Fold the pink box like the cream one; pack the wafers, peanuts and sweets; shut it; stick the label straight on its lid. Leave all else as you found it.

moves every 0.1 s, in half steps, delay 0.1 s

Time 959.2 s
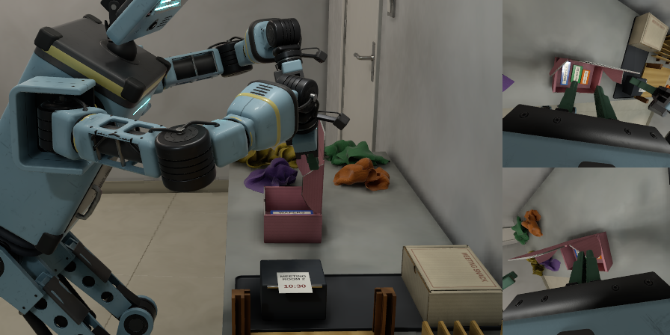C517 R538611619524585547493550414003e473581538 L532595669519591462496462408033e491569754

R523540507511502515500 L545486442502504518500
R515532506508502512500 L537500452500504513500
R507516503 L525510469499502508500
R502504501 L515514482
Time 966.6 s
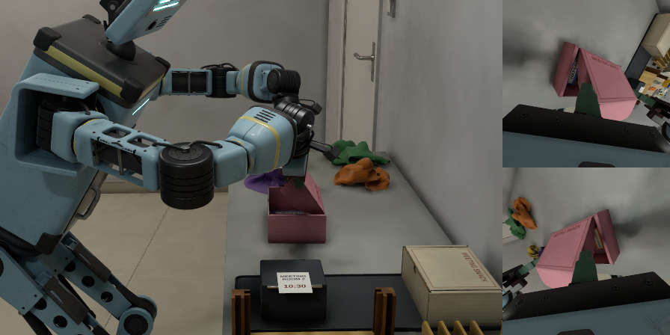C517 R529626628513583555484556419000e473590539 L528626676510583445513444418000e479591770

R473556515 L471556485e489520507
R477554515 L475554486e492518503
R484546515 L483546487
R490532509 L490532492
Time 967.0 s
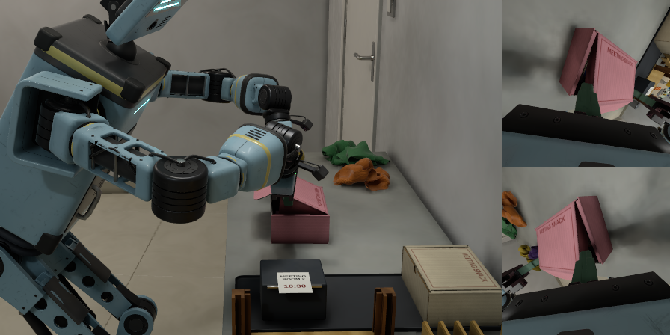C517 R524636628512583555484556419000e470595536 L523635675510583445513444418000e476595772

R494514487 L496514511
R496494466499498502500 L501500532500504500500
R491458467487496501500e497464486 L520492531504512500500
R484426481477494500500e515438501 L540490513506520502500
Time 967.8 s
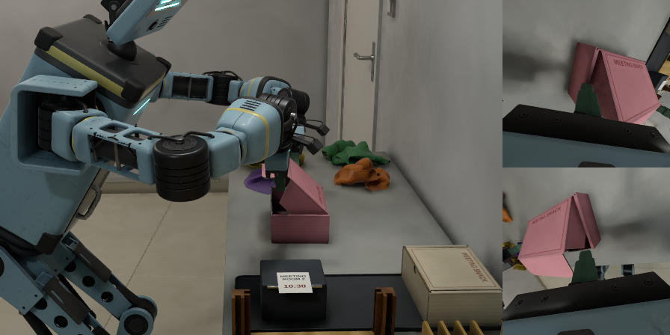C517 R518623622508592538488539409000e472583537 L531640678499585447499447415000e481596767

R481460557468492501500
R484478571470492501500
R486490572472494500500
R487492563477494500500
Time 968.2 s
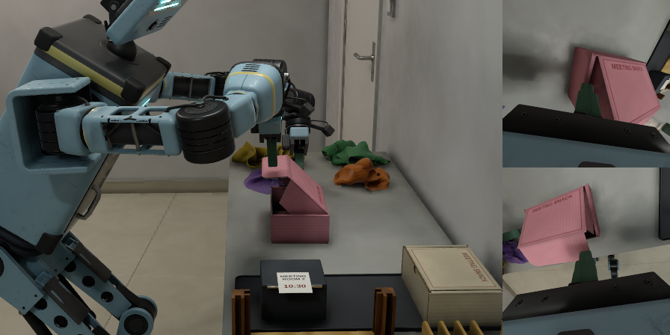C517 R514613633506599516494516401000e482572554 L532640678499585447498447415000e482596765

R489494551482494502500
R492496540487496501500e514478559
R496496522492498499500
R499498508
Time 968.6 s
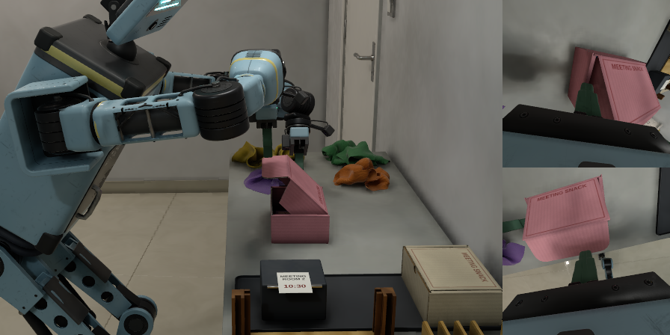C517 R512612645505600501498501400000e488566571 L532640678499585447498447415000e482596765

hold
hold
hold
hold
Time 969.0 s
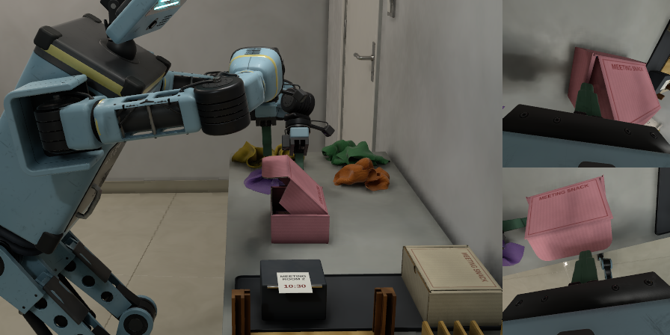C517 R512612646505600500498500400000e488565572 L532640678499585447498447415000e482595765

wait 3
R498512499 L508512497
R496526500 L515524495
R496532500 L511530493
R496530499 L504528495
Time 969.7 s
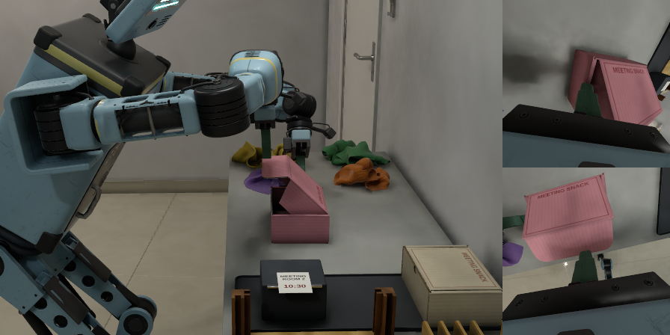C517 R512614646505600500498500400000e488567572 L533641678499585447498447415000e482597764

R498536499 L499522497
R502548501
R506554500
R509554499
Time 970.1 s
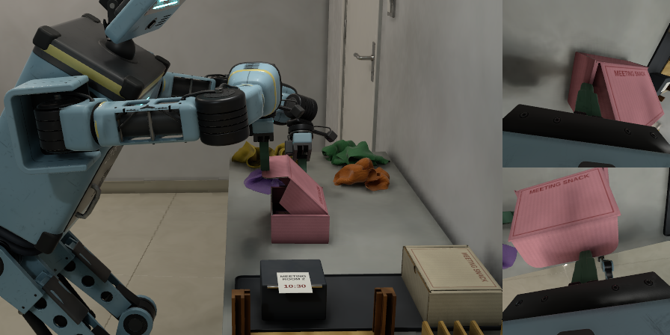C517 R511623646505600500498500400000e488572571 L534643677499584446498446416000e482598764

R515548499e502520501
R520542499e502514505 L499522497
R517534500500502500500
R511532500
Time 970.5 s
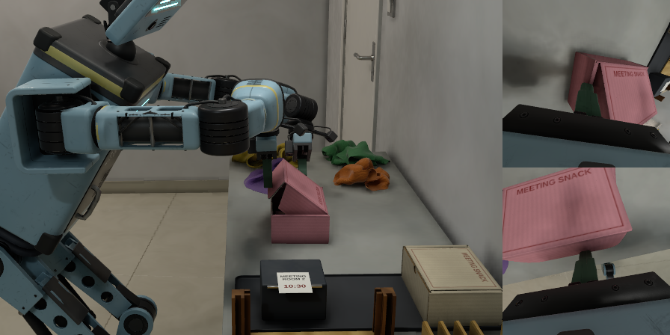C517 R513633646505600500498500400000e489577572 L534643677499584446498446416000e483598764

R504540500
R500546500
R500542500
R502534501 L498518499
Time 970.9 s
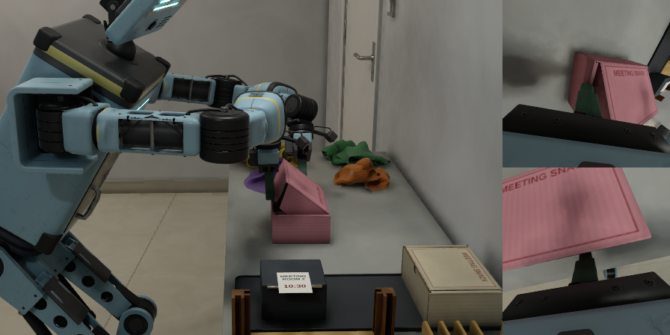C517 R513641646505600500497500400000e489581572 L534643677499584446498446416000e483598764

R504518500 L499500504
R503516499 L498478506
L501446503
L504426500500500500500e508464501
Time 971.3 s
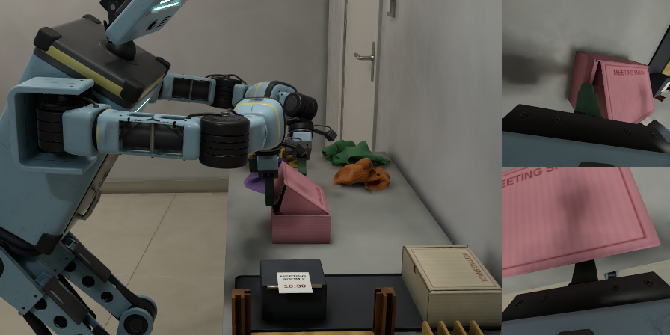C517 R513643646506600500497500400000e489583572 L534643677499585447498447415000e483597764

L504424489e513462494
L503438475e516470485
L503468452
L502502437
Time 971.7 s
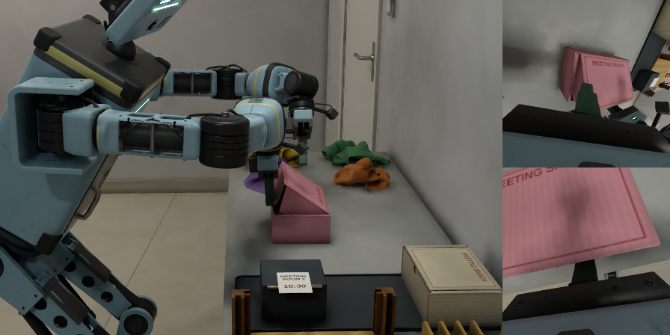C517 R513643646506600500497500400000e489583572 L534628676499585447498447415000e485590763

L498526454
L496534483
L492532499
L490526503
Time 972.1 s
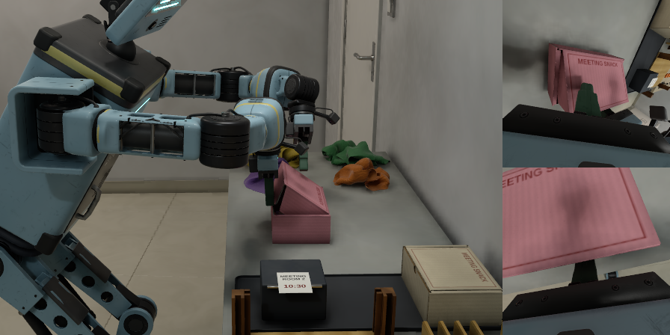C517 R513643646506600500497500400000e489583572 L533629666499585447498447415000e488592757

L490524503
R500514500 L491526501
R494502500 L495522502
R485486499 L497518501
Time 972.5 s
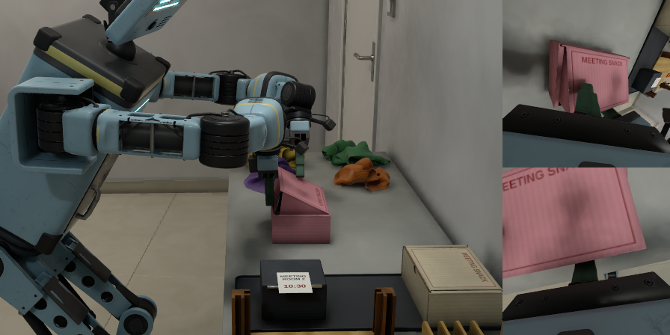C517 R513643646506600500497500400000e489583572 L532633666499585447498447415000e487594758

R468462501 L497524503
R455448500e498466489 L495530502
R468464499 L495532502
R489488500 L497530501e497506503
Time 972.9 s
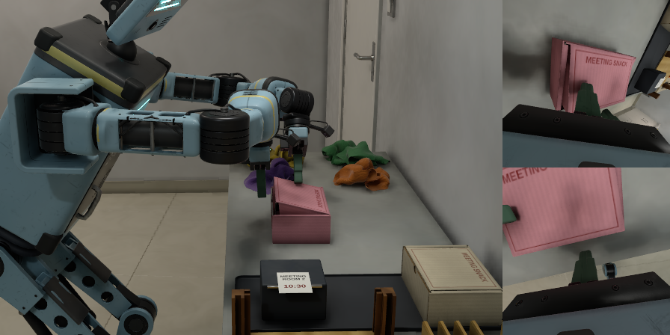C517 R507637646505600500497500400000e489579570 L530638666498585447498447415000e486596759

L499528502
L501522503
R500500500 L499516502
hold
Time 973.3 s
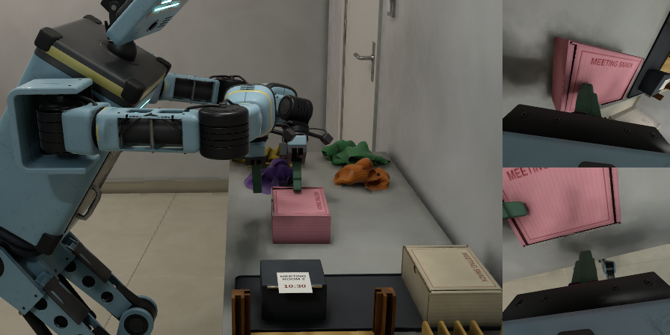C517 R506635646505600500497500400000e489578570 L530642666499584447498447416000e486598759

hold
hold
hold
R506492466506498500540 L501486503504508500500
R511484431513498500540 L504462506508518497500
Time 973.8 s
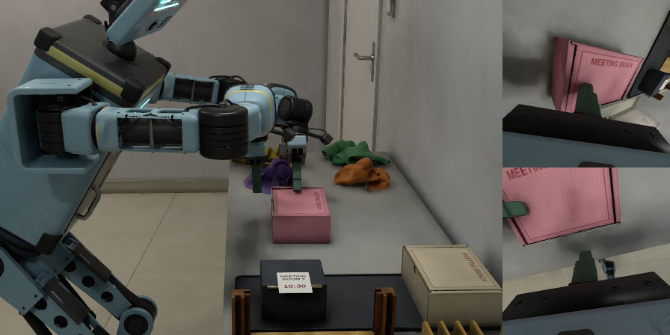C517 R506635646505600500497500400000e488578570 L530642666499584446498446416000e486598759

R511486408516500502540 L507460503507528492500
R511494404518500503528 L507478505510532491500
R513498404519498501500e441512395 L505492508510534491500
R513500404519498501500e437508406 L507494509511536489500
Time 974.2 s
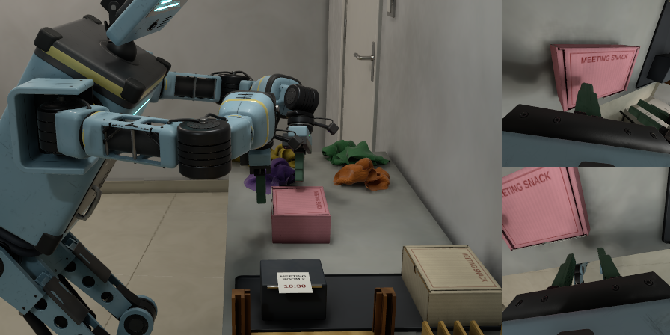C517 R508633628504599511498511401042e480580549 L531636667494588452479452415000e488594756

R513500404518498503500 L508498507511536489500
R513498404518500503500 L506498507510534491500
R513498402517500500500 L507498509510534491500
R514498405517498500500 L508500507511534489500e512482481
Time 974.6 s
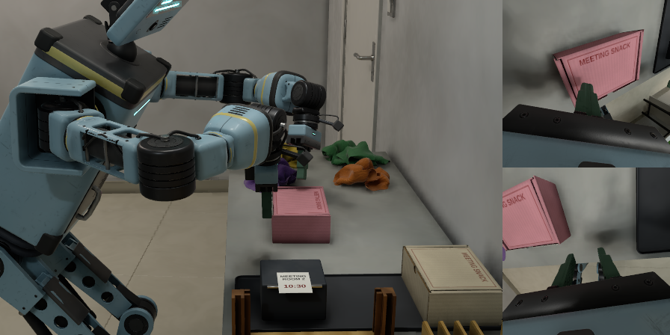C517 R511632607503597525499525403042e465583530 L533635669489591461454461420000e491592752

R514500405518498503500 L508500507511534489500
R514498405518500503500 L506498507510534491500
R513500404519500501500 L505500508510534491500
R513498404517498500500e452502473 L507500509511534489500
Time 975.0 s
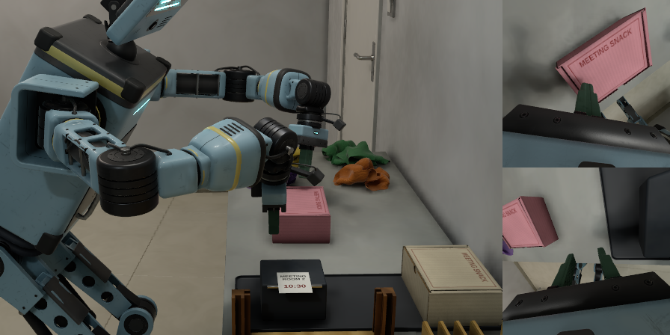C517 R514632583502592539499539408042e451585518 L534635671487595472430471435000e493589748

R513498402517498500500e459496478 L508500507511534489500
R515498403519498501500 L508498507511534489500
R515500403518498503500 L505500508512534492500
R513498404516498502500 L508498507510534491500
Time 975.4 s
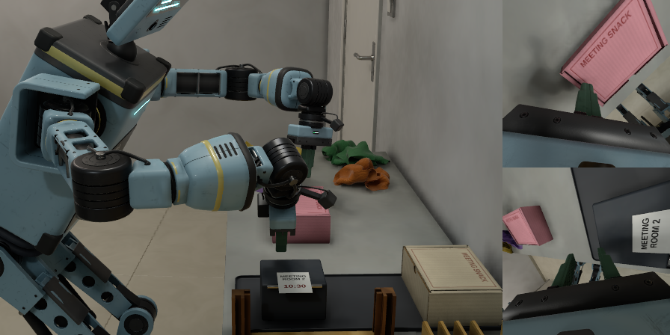C517 R517632562501585552500552415042e442585514 L536635673490598482413482454000e495587745

R513498404517498500500 L508500507510534491500
R514498405517500500500 L505498508511534489500
R516500408517500500500 L506498507511534489500
R514500411516498502500 L508500507510534491500e502484494
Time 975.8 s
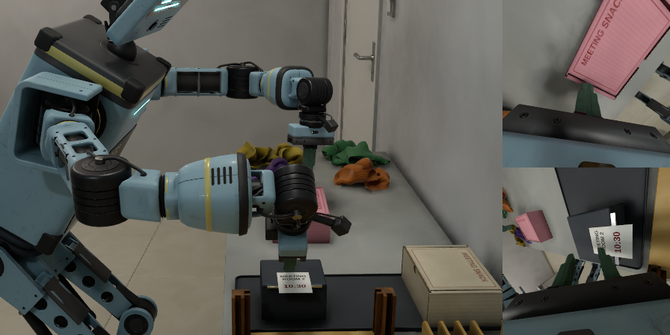C517 R519631541500578563501563422042e441587514 L537635675494599492403492477000e496585742

R512504423515498501500 L508500507510534491500
R511508442511500500500 L508498507510532491500
R505518474506500500500 L502500505507520494500
R502520505
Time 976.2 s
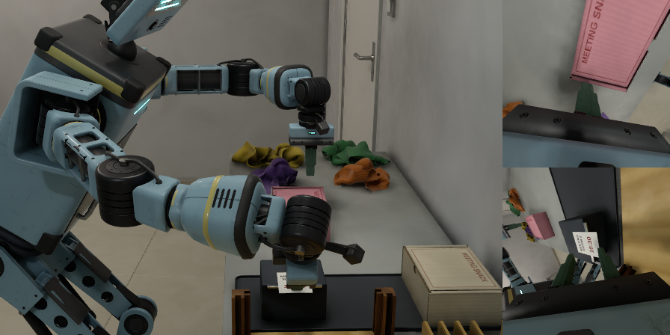C517 R521633526500571571501571429042e450589518 L539634676499600500400499501000e497583741

R500514513
R500506506 L500500500500500500500
hold
hold
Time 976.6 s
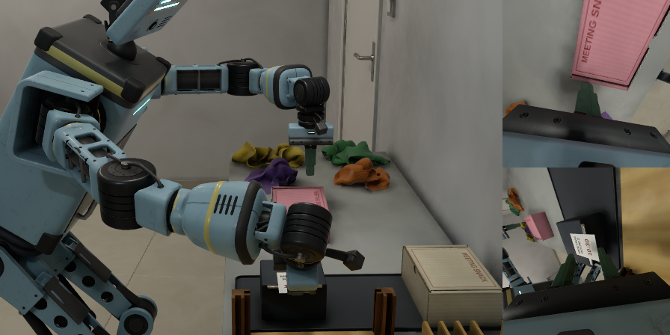C517 R521635528499571571501571429042e451590519 L539635676500600500400500502000e497583741

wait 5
R501506496
R501514496
R501522509
R500526522e493504495
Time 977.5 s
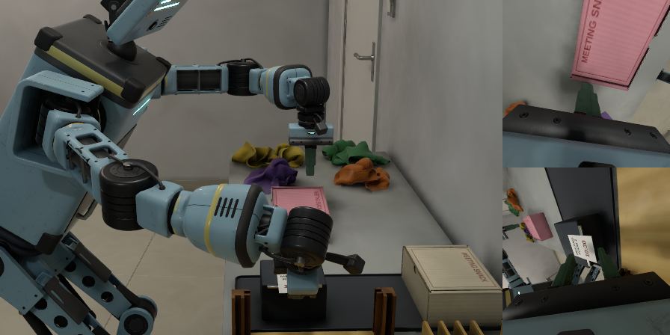C517 R521637528499571571501571429042e451591519 L539635676500600500400500502000e497583741

R498524523
R498516516
R499508508
hold
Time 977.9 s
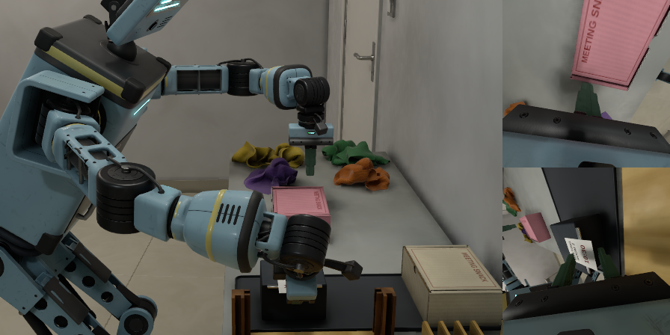C517 R521641532499571571501571429042e449592519 L539635676500600500400500502000e497583741

hold
R500500500500500500460
R500500500500500500460
R500500500500500500466
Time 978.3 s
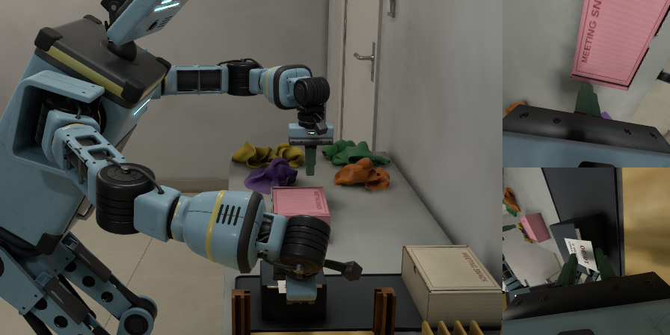C517 R521642532499571571501571429034e449592518 L539635676500600500400500502000e497583741

hold
hold
hold
hold
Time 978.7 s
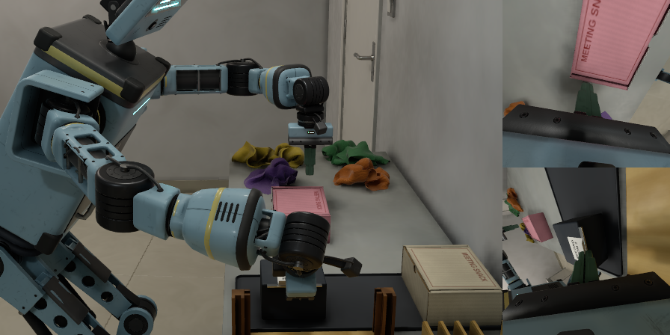C517 R521640532500570572501572430000e449592518 L539634676500600500400500502000e497583741

hold
hold
R501504498 L503500499
R501486498
R501448498
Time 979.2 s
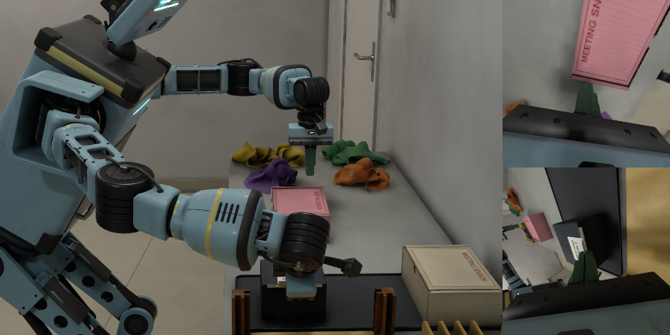C517 R521640532499570572501572430000e449592518 L539635676500600500400500502000e497583741

R501414503498500499500
R504412529501510496500
R508432559504520495500
R511464579508528495500e448490474
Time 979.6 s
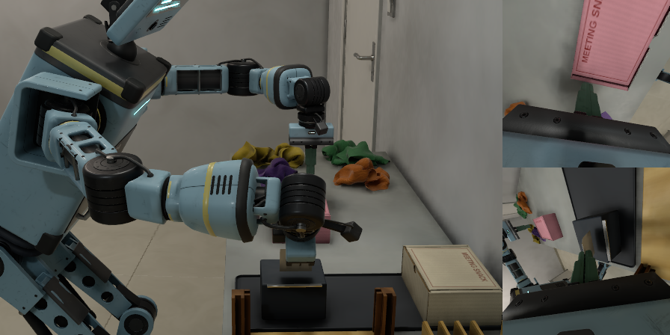C517 R522625535502570571499571430000e446587516 L539634676500600500400500502000e497583741

R514488589509534493500e447494476
R514500593510536491500
R514502593510536491500
R516502594510536491500
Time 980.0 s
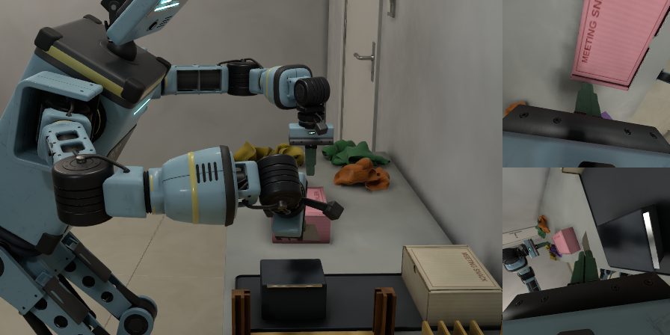C517 R525620555526565572486576436000e435586511 L539635676500600500400500502000e497583741

R516504594510536491500
R517504592509536493500
R516504589509534493500
R513502580509530493500e512492502
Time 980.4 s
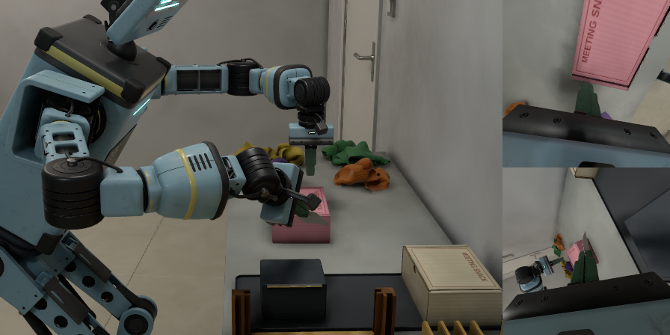C517 R529621575548558566476581446000e431587510 L539634676500600500400500502000e497583741

R509500566507526492500e516490504
R510500557507522494500e524500509
R509502555506520496500
R507504554504520495500
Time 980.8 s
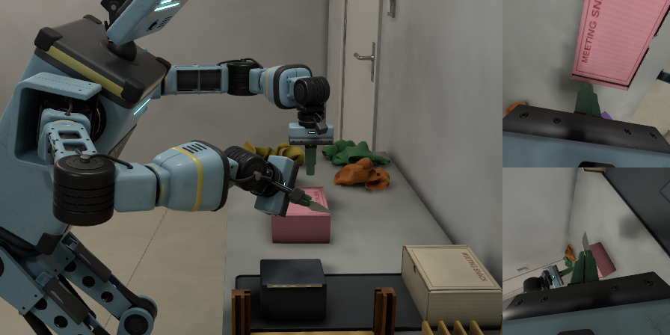C517 R531621590562552559471585456000e435586511 L539634676500600500400500502000e497583741

R506504553504522495500e532540518
R505504555506522496500e533564525
R505508566507526494500e541588539
R503508576507530492500e550600555
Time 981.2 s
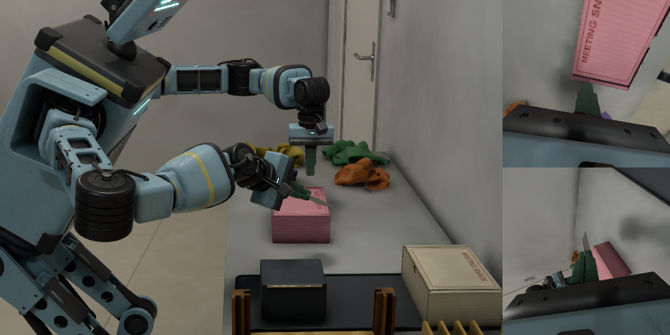C517 R532621602572547550468587463000e441594515 L539635676500600500400500502000e497583741

R499512581508534490500e555604574
R494516585509536488500e558600590
R490518590509536488500e557598609
R490518590508536490500e552592624
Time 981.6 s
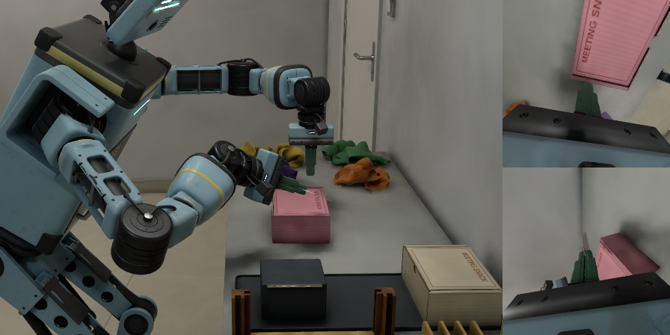C517 R531625621586539533467592478000e453615530 L539635676500600500400500502000e497583741

R488518589508536490500
R488518589508536490500e517588648
R486518582507532492500e502574642
R488516572507528492500e489558626
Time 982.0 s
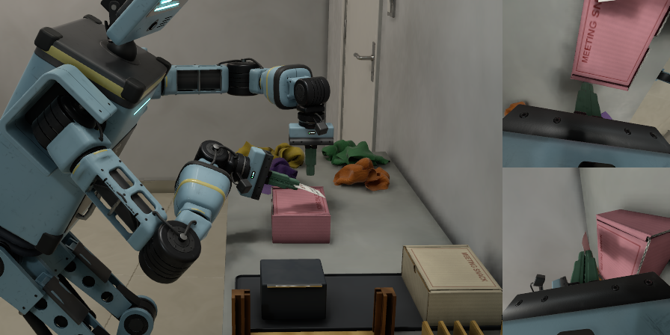C517 R529629640594532512469595492000e461635559 L539634676500600500400500502000e497583741

R491512559505522493500e479546606
R494510545504516495500e475536584
R497504525503510497500e482520547
R499502508
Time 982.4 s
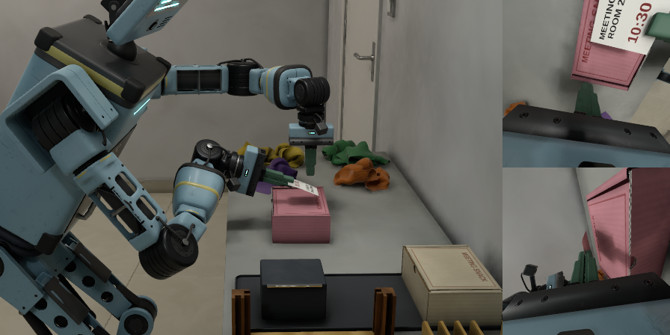C517 R527631651596528499472596500000e458645582 L539635676500600500400500502000e497583741

hold
hold
hold
hold
hold
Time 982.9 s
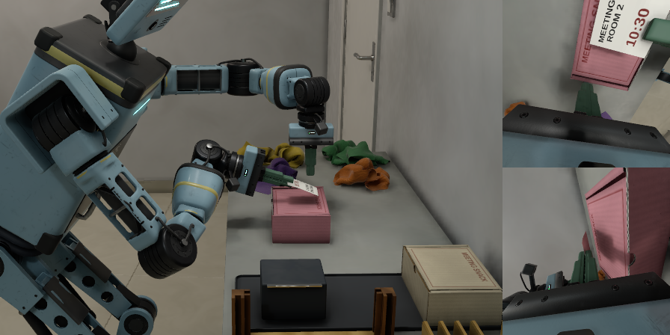C517 R527631652596528498472596501000e457646584 L539634676500600500400500502000e497583741

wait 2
R494522500 L494498459
R488540498 L487496420
R486542497 L485494403500502500500
R490528498 L488500408
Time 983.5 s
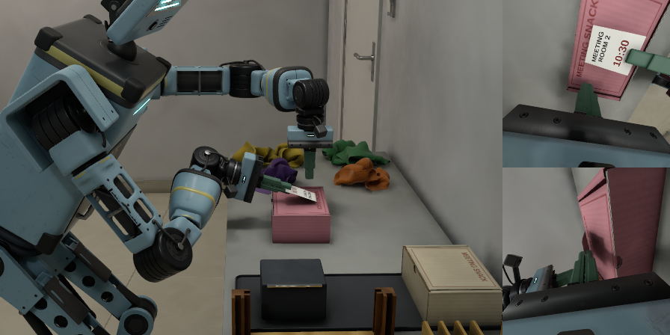C517 R526637652596528498472596501000e455648583 L537634665500600500400500502000e498583735

R493514502e484510503 L489524427e508506439
L493548450
L497548475
L498536493
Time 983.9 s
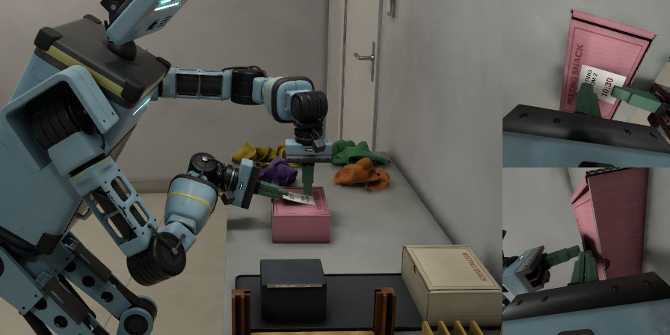C517 R524639652596528498472596501000e451650583 L535640651500600500400500502000e500585721

L502522501
R500500500500500500513 L499516502
hold
L501516503
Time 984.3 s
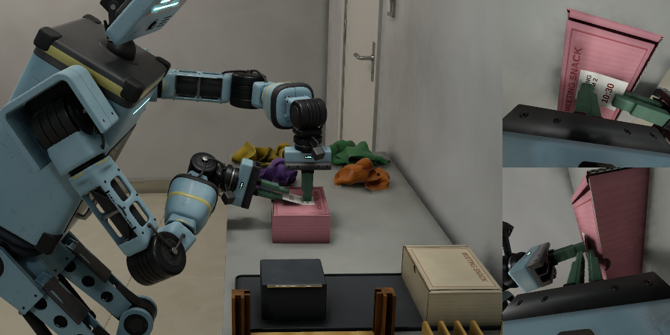C517 R524639652596527498473596501013e452650583 L535643651500600500400500502000e500587721

hold
R496498500
R477490500
R456480496500500500537 L501514503
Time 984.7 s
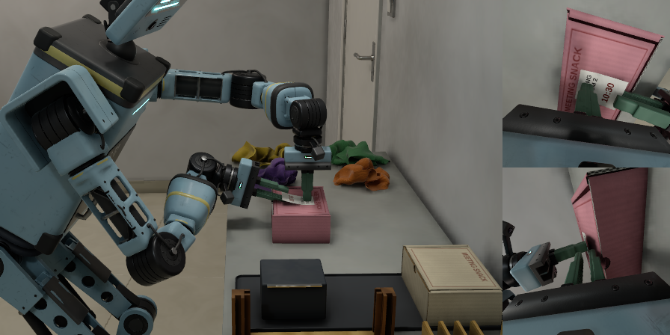C517 R523639652596527498473596501013e451650583 L535643651500600500400500502000e500587721

R449466477 L499504502
R454454453e473514481 L499492504500500500530
R467446430 L491486518
R480446424 L484488530
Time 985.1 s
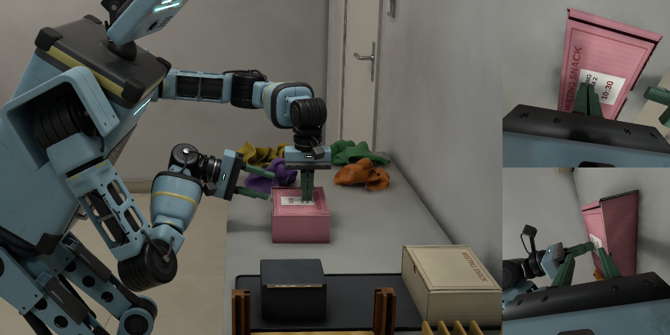C517 R513631645596528498472596501050e447652581 L535642652500600500400500502009e500587721

R491466450 L487510523
L495530507
R501500498 L500526500
R502500501 L500516500
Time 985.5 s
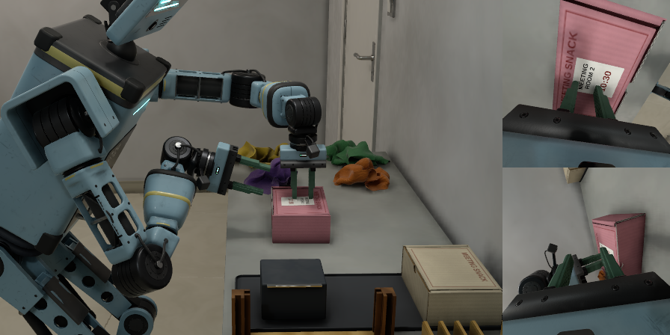C517 R511625636596528498473596501050e445652575 L532643656501600500400501502030e500588726

L502504501
L501494496e502488494
L499486468
L498488442
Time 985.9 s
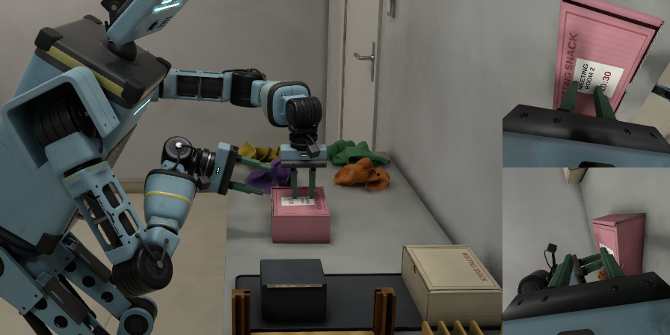C517 R511625636596528498472596501050e445652575 L533642655500600500400500502030e500587726

L499508452
L500528483
L500524500
L499516502
